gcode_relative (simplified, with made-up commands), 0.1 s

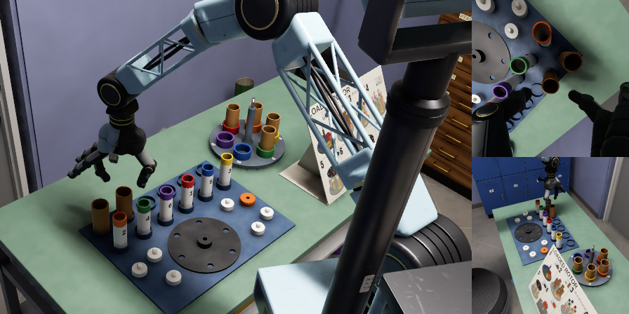R 670 429 1014, 0 0 -100, 37 93 0, 70, tips 0 -48 175, 30 124 157, 0 46 178, -30 125 157. Camera -464 525 2007, 74 -26 -62, -25 -96 10

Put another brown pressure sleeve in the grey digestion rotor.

G91 G1 X-0.1 Y0.2 Z-6.3 A0.0 B0.0 C0.0 S68.1
M100 (thumb) 0.0 2.4 0.0
M100 (middle) 0.0 -2.1 0.1
